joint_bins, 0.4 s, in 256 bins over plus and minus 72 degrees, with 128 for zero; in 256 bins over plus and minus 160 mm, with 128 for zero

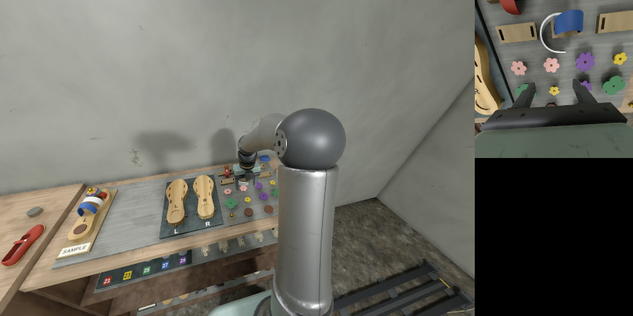R joints 12 19 10 110 -4 52 -1, 503 -32 78, 0 0 -100, 0 -100 0, 75. Torso joints 463. Base. Camera 17 128 624, 77 -19 -60, -24 -97 0

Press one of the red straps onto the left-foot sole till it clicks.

128 128 128 128 128 128 128 175 128 128 106 128
